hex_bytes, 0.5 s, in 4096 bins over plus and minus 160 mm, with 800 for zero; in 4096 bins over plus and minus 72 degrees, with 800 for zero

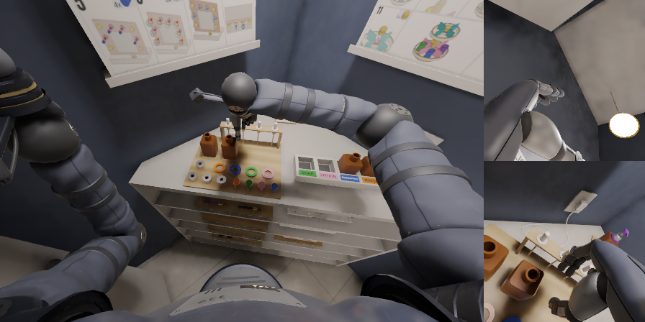R -6 374 426, 0 100 0, 14 0 99, 41, tips 15 19 124, 24 75 125, 6 75 125, -10 41 66, -22 39 59. L -232 -42 208, 62 -70 35, 67 71 24, 96, tips 15 12 123, 21 -106 124, 4 -106 125, -13 -107 122, -28 -104 102. Camera 1393, 0 78 62, 100 0 0

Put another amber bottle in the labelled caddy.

9B18188738057FA7F3932800800800800800800800800800800800800800800800800800800800800800000800800800800800800800800800800800800800800800
